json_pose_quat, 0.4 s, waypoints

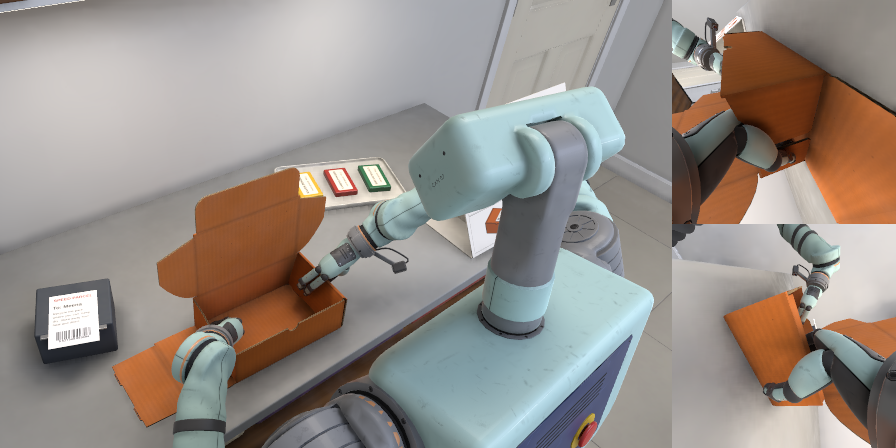R 466 -124 836, 39 19 -90, -3 98 19, 34, tips 13 16 104, 18 63 105, 3 62 105. L 488 99 831, 76 5 -65, -7 100 0, 0, tips 8 -30 104, 18 -38 104, 4 -40 104. Base. Camera -118 450 1669, 54 -56 -63, -66 -75 10
{"right": {"position": [0.466, -0.124, 0.836], "rotation": [0.201, 0.004, 0.975, 0.098], "gripper": 0.034, "thumb": [0.013, 0.016, 0.104], "index": [0.018, 0.063, 0.105], "middle": [0.003, 0.062, 0.105]}, "left": {"position": [0.488, 0.099, 0.831], "rotation": [0.419, -0.031, 0.908, 0.014], "gripper": 0.000, "thumb": [0.008, -0.030, 0.104], "index": [0.018, -0.038, 0.104], "middle": [0.004, -0.040, 0.104]}, "base": [0.000, 0.000, 0.000]}

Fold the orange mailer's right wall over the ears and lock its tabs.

{"right": {"position": [0.464, -0.121, 0.833], "rotation": [0.201, 0.012, 0.975, 0.097], "gripper": 0.027, "thumb": [0.013, 0.023, 0.104], "index": [0.018, 0.064, 0.105], "middle": [0.003, 0.060, 0.105]}, "left": {"position": [0.488, 0.099, 0.830], "rotation": [0.419, -0.031, 0.907, 0.015], "gripper": 0.001, "thumb": [0.014, -0.064, 0.085], "index": [0.015, -0.022, 0.094], "middle": [0.004, -0.027, 0.095]}}
